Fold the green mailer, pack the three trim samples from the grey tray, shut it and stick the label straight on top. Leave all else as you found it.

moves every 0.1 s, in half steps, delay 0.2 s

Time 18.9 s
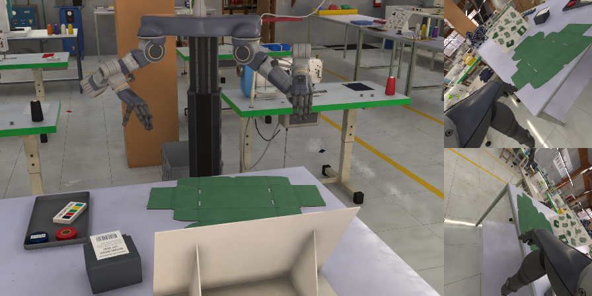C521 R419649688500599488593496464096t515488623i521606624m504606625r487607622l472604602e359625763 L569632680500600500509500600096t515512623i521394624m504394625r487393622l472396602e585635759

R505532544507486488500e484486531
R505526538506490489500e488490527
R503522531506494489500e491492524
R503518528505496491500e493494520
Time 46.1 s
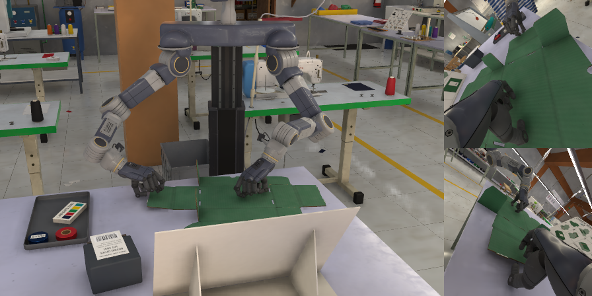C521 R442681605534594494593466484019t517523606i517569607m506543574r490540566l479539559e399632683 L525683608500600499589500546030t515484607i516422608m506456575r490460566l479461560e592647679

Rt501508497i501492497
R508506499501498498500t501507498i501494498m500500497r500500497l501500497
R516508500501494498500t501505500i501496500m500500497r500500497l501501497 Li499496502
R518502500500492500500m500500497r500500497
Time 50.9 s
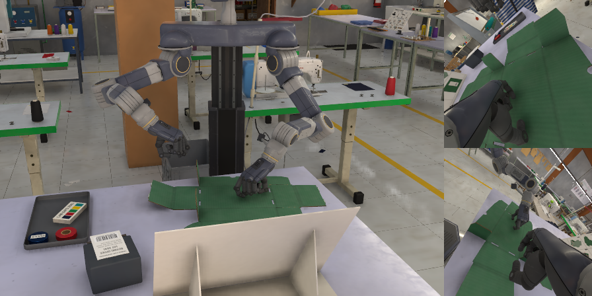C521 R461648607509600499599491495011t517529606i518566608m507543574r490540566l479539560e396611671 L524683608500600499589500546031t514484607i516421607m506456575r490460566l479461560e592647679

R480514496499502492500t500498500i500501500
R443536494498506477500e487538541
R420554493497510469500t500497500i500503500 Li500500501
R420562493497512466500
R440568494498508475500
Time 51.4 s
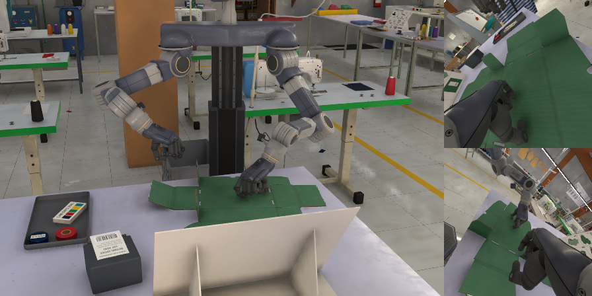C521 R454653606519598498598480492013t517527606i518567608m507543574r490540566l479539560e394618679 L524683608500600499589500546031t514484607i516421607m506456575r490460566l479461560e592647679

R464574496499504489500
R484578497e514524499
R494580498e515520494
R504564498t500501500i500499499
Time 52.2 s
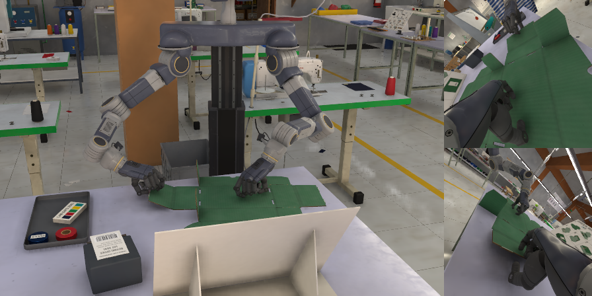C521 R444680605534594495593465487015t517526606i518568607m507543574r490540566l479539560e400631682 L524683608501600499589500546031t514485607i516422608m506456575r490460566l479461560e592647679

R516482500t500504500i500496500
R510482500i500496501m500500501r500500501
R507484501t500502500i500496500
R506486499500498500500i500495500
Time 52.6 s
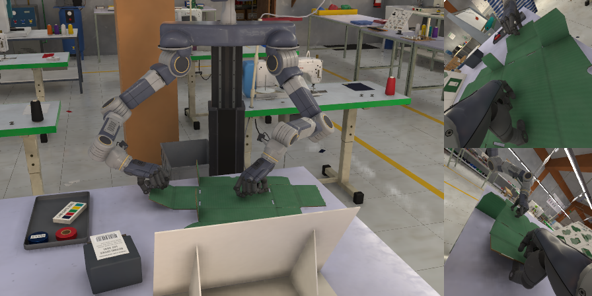C521 R448677605535593495593464488009t517530606i518564607m507544574r490541566l479539560e399632683 L524683608500600499589500546031t514485607i516421607m506456575r490460566l479461560e592647679

R503490500500492497500t500500499i500499499
R500492500500488497500t501504498i501496498m500500498r500500498l500500498
R500494500500490497500t502510495i502492495m500500497r500500497l500500497
R500496500501492498500t502514493i503487492m500500497
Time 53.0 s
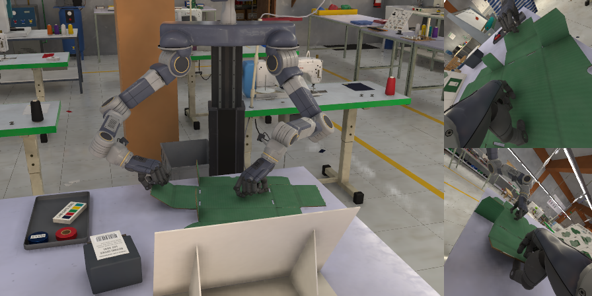C521 R448674606537593496593463491006t517531606i518560607m507543574r490540566l479539560e400631681 L524683608500600499589500546031t514485607i516421607m506456575r490460566l479461560e592647679

Ri502491494m500500497r500500497l500500497
Rt501513494i502488494m500500497r500500497 Li500500501
Rm500500497l501500498
Ri501487494m500500497r500500497l501501498
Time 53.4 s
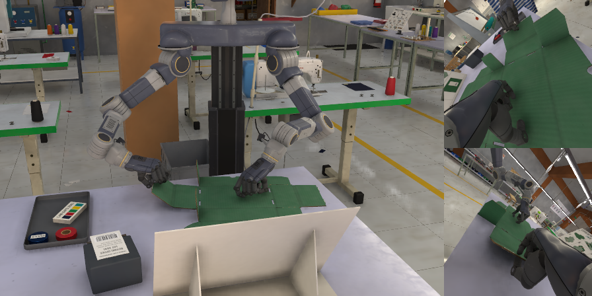C521 R448673606538593498592462495000t518537604i521555604m507543570r491540562l479539556e400630679 L524683608500600499589500546031t514484607i516421607m506456575r490460566l479461560e592647679

Rt501513492i501486493m500500497l500501498
Rt502514492m500500497r499500497l500500498
Rt502514491m500500497l500500498
hold
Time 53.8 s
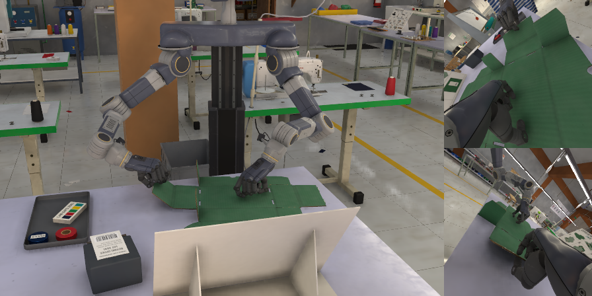C521 R448673606538593498592462496000t517537605i520555606m507543566r491540559l479540553e400630679 L524683608500600499589500546031t514484607i516421607m506456575r490460566l479461560e592647679

R503496500i502486492m500501498r500501499l500501499
R513482500501500506500e490486502
R526470500501500511500e486478498 Lt499501502
R538464501500500516500r500501499l500501499
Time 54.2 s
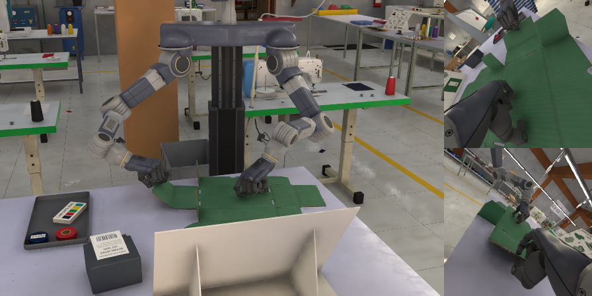C521 R450671606537593498593463496000t517537606i519554607m507544563r490541557l479541552e399629679 L524683608500600499589500546031t514485607i516421607m506456575r490460566l479461560e592647679

R548466501501500521500
R560466500501500527500t503515492i503486491m500501500r500501499
R567468501501500527500e500456466
R571470502502500523500
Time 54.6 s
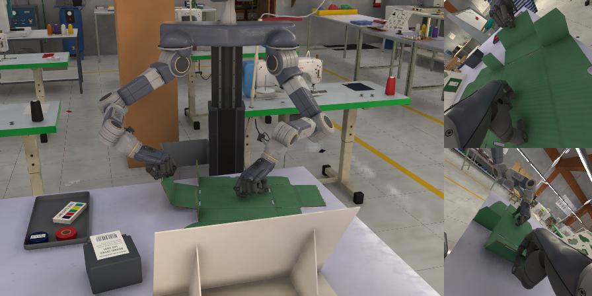C521 R457665607525597499597475496000t517539604i519553607m507544563r490542556l478542551e398623676 L524683608501600499589500546031t514485607i516421607m506456575r490460566l479461560e592647679

R568474502502500517500i503486489r499501500
R564476501500500510500
R560476500500500503500
R560478500t503513494i504484487e517486473 Li500501501
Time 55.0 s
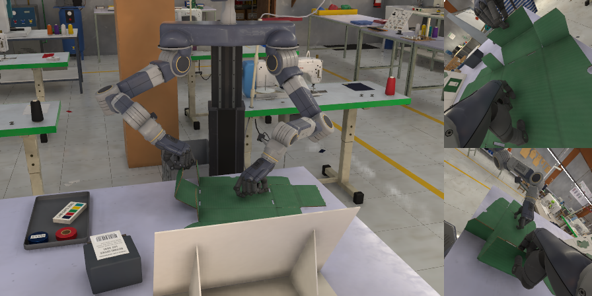C521 R470658607509600499599491495000t517539604i519554608m507545563r490542556l478542551e400615669 L524683608501600499589500546031t514485607i516421607m506456575r490460566l479461560e592647679

R561482501e517484473
R561492501
R561502501t503512496 Li499501501
R557512500
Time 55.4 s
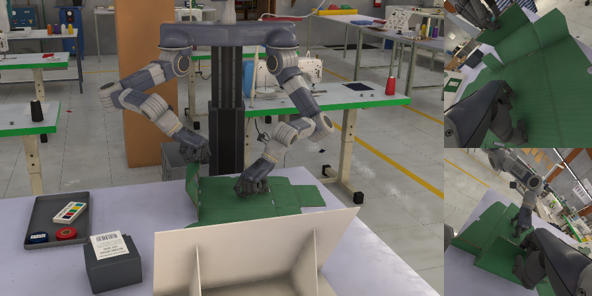C521 R483653608508600499600492495000t517539602i519555609m507545563r489543556l478542551e404612663 L524683608501600499589500546031t514485607i516421607m506456575r490460566l479461560e592647679

R541514500t502508498i503487491 Lt499500502
R490500497t501502500i501495498
R436486496t500499500i500500499e470496527
R401490493t500497501i500501499e455494541
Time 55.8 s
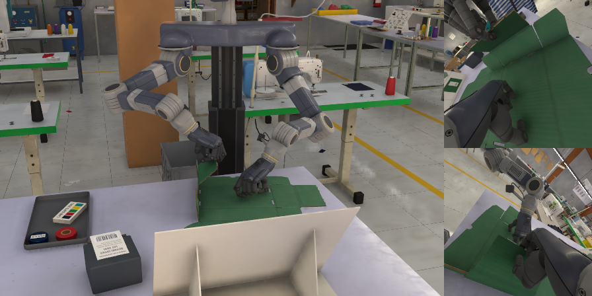C521 R492654608508600499600492495000t517540602i518556610m507545563r489543556l478542551e407613660 L524683608500600499589500546030t514484607i516421608m506456575r490460566l479461560e592647679

R391504493t500499500i500500499e459500544
R400520495t500499501i500501500
R417522496t500496502i499505500m500500501
R451502496t500493502i499508499m500501504r500498504l500499501
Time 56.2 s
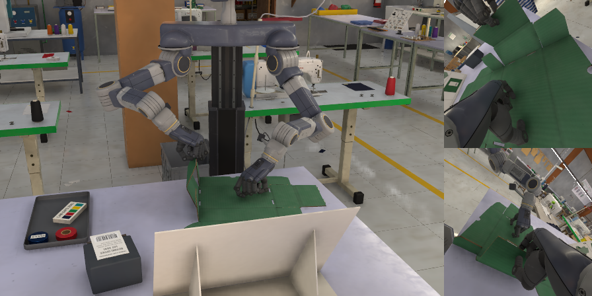C521 R472653607509600499599491495000t517538603i518556609m507545563r489543556l478542551e398613669 L524683608500600499589500546030t514484607i516421608m506456575r490460566l479461560e592647679

R480478496t501493503i500505499m500498508r500499504l501498505 Lt499500503
R491466498t500493501i499505499m500498508r501497504l500499504
R493468499t501497501m500498506r500499505l501498504
R497482500r500500504l501499504
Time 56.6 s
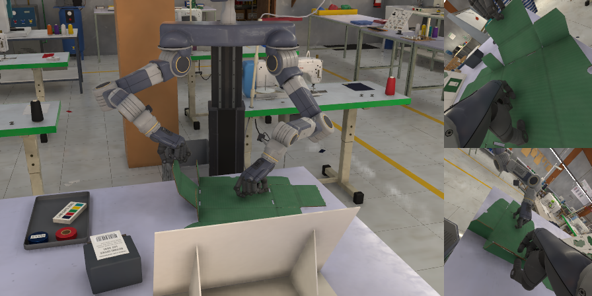C521 R462652607509600499599491495008t517530605i518563608m507544569r490541560l478540554e396612671 L524683608500600499589500546030t514485607i516422608m506456575r490460566l479461560e592647679

R501494498m500500502r500501503l501500504
Rr500500502
Rr500500502
R501502498l500500501
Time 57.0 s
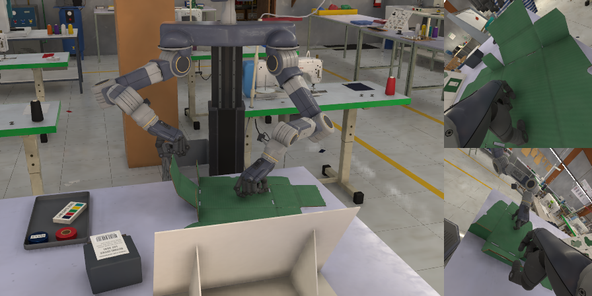C521 R461648607509600499599491495011t518528606i517566608m507543573r490541564l479539559e396611671 L524683608500600499589500546030t514485607i516422608m506456575r490460566l479461560e592647679

Rt500499500i500501500
R533504498502514501500t499495501i499504500e500494497
R585510498502536504500t499497501i500502500e505492491
R613518498501550506500t499492501i499508500e512488479 L503496503
R615528499501554506500t499495500i499504500e522484467 L503454503
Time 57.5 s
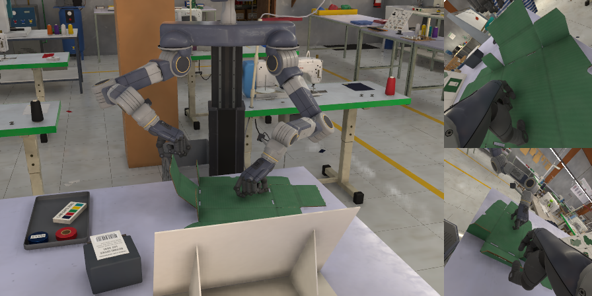C521 R466649607508600499599492487016t517525606i517568608m507543574r490540566l479539560e396610670 L524683608501600499589500546031t514485607i516422608m506456575r490460566l479461560e592647679

R607536500502556504500t499493500i499508500e529480459 L512426510499502504500t499500501
R597544505502556504500t499494502i499504502e540484452 L528430526498506506500t501500498i500499499
R587550508502554504500t499493504i499507505 L550460547496512507500t502500497
R584554505500554503500t499492509i499508509 L571490562497518510500
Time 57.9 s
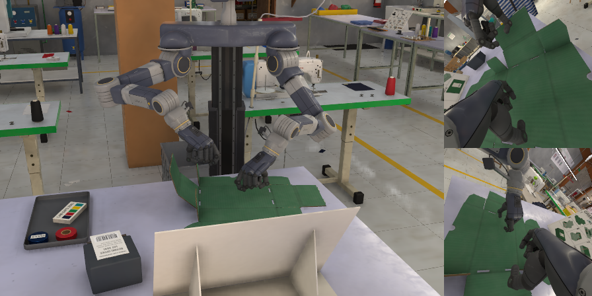C521 R492658606502600500583498444028t516517607i516577608m507543574r490540566l479539560e403607661 L527672609499600499590501544030t514484609i516422608m506456575r490460566l479461560e595645679

R568562502499544502500t500495506i500508509 L582510568498520512500
R546568501499528502500t500495508i500503506 L583516569497520510500e515526585
R520568501499514502500i500502504 L582518571497520510500e509522583
R504558501i500501502 L580516569498520512500e503518575
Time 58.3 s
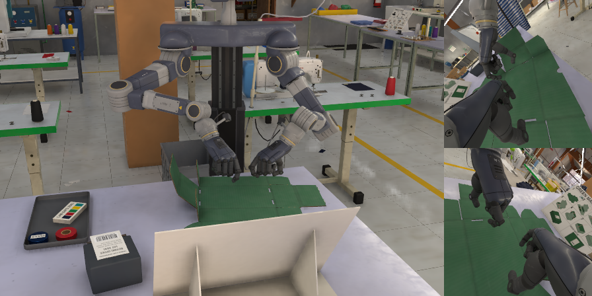C521 R506669606501600500563500423040t515509615i515586618m507543574r490540566l479539560e415613653 L541671621491600497594509533030t516484607i516421608m506456575r490460566l479461560e600651697

R499548502 L557512553499516507500
R499538502t500499500 L525506526500508503500
R496528502t499500500
Rt500500501
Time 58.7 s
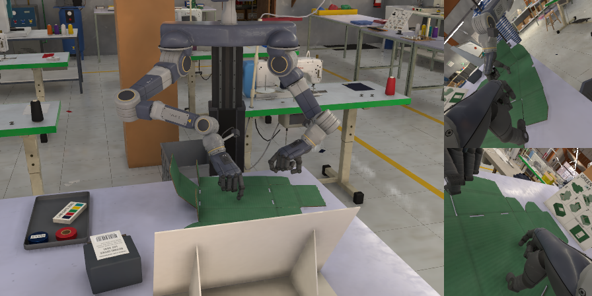C521 R508680606500600499560499420044t515506619i515587621m507543574r490540566l479539560e418618654 L555674634484599496596516521030t516484607i516421608m506456575r490460566l479461560e599654708

Rt501500501
Rt501499501
hold
hold
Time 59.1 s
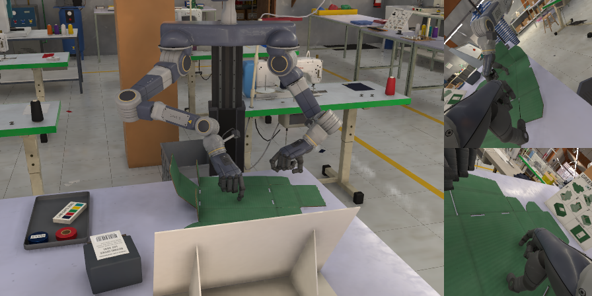C521 R508680606500600500560500420044t514507620i515587621m507543574r490540566l479539560e418618654 L555674634484599496596516521030t516484607i516421608m506456575r490460566l479461560e600654708

Rt501500501
L500502497
Rt502499501
Rt501499501 L500500497
hold
Rt501500501
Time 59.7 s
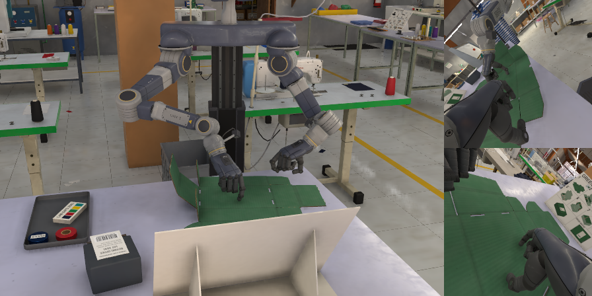C521 R508680606499600500561500420044t515507620i515587621m507543574r490540566l479539560e418618654 L556674634484599497596516521030t516484607i516421608m506456575r490460566l479461560e600654708

L498506499
L494530498
Rt500501500 L491550498
Rt500501500i501500501 L493544499
Rt500501500 L494526498
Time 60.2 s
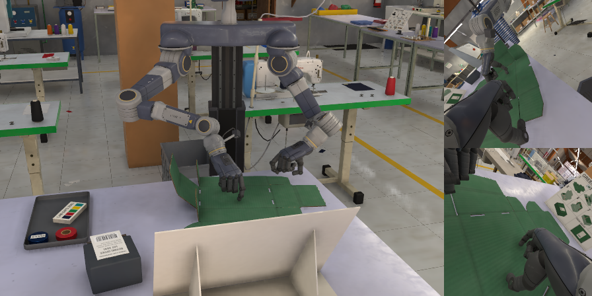C521 R508680606499600500560501420044t514507620i515587621m507543574r490540566l479539560e419617653 L555680633484599497596516521030t516484607i516421608m506456575r490460566l479461560e597655709

L491510498
R496528502 L488506498
L486506498
L486506498t501500500
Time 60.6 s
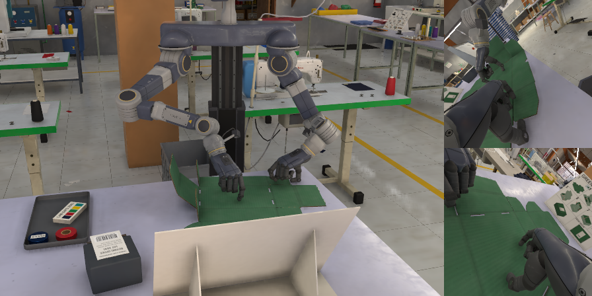C521 R508680606500600500560500420043t514507620i515588621m507543574r490540566l479539560e418618654 L554683633485599496596516521030t515484607i516421608m506456575r490460566l479461560e596656709

Rt501500499
Rt500500499 L488506498
L488502498
Rt501502500 L488498498t501498500
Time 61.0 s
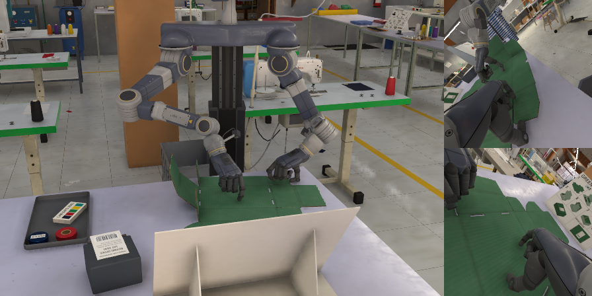C521 R508680606500600499560499420044t514506619i515587621m507543574r490540566l479539560e418618654 L553682633485599496597515521032t515486607i516421608m506456575r490460566l479461560e596656709

Rt501503500 L488492498t501497499
Rt500504500 L487486500
Rt500504500 L487478500t501496498
Rt500505500 L484474500t501495498
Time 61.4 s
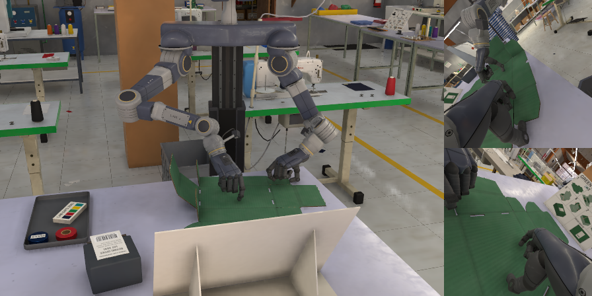C521 R508680606500600499560499420044t514506619i515587621m507543574r490540566l479539560e418618654 L553681633485599496597515521033t516487608i516421608m506456575r490460566l479461560e596656709

Rt500505500 L479472501
Rt500505500 L474472500t501495497
Rt501505500 L471470497t500495497e510490485
L466468497
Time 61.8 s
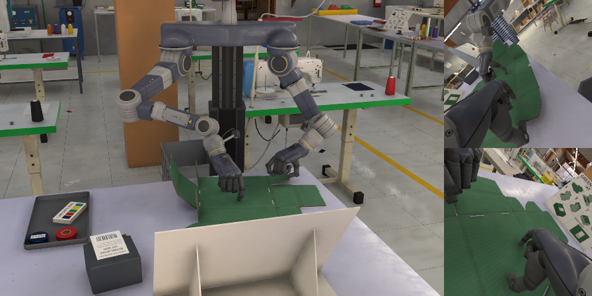C521 R507680606500600499560499420043t513508619i515588621m507543574r490540566l479539560e418618654 L551676633485599496597515521032t517486608i516421608m506456575r490460566l479461560e598655707

Rt501504499 L460472498
Ri502498500 L454478499t499497499i500501500
Rt501503500i502497501 L450484498t499499500i500502500
Rt502502500 L450492498t500499500i500501500
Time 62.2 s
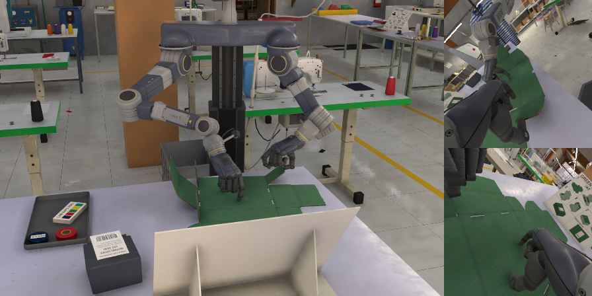C521 R507680606500600499560499420041t511510619i514589621m507543574r490540566l479539560e418618654 L546668633485599496596515521029t516483606i516421608m506456575r490460566l479461560e600652703

R499526502503498500500t501501501i502496501 L450502498t500497500i500503499m500500499r500500499l500500499
L449512496t501494499i501506498m500500497r500500497l500500497
Rt501500500 L450520495t502492499i502509498l501500497
Ri503495500 L454528496t501495500i501508498m500500497r500500497l501499497
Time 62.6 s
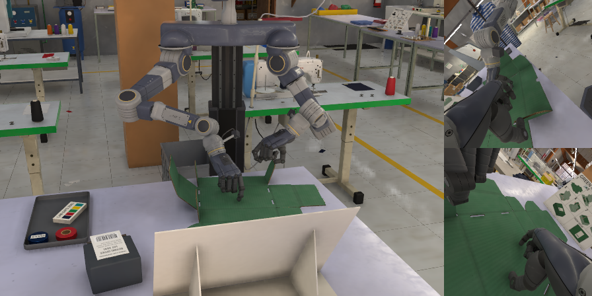C521 R507680606500600499560499420041t512511619i514589621m507543574r490540566l479539560e418618654 L536664633485599496597515521021t515477605i516425607m506456573r490460565l478461559e598652698

Rt500499500 L459530497t501496500i501508498m500500497r500500497l501499497
Rt501499500 L462524499t500506502i499498502m500500503r500500503l500500503e488506498
Ri502495501 L469526500t500505501i499498502m500500503r500500503l500501503
L474528500t500504501i499498502m500500503r500500503l500501503
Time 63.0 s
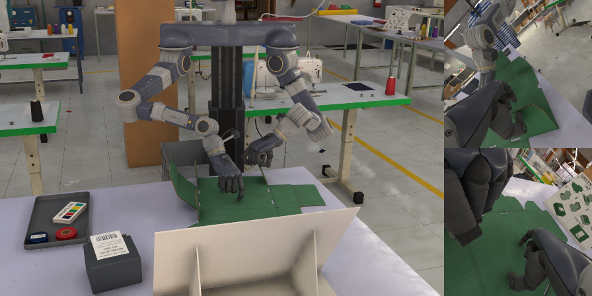C521 R507680606500600499560499420041t513509619i515588620m507543574r490540566l479539560e418618654 L527669632485599497597515521010t517470604i518434605m506456570r490460562l479460556e595654697

Rt501501501i501496501 L479530501t500498500i500503500m500500499r500499500l500499500
L486528501t501496500i501504499m500500497r500499498l500499498
Ri501496501 L490524500i501504499r500500497
L492522501t501501501i500498501m500500502r500500502l500500501
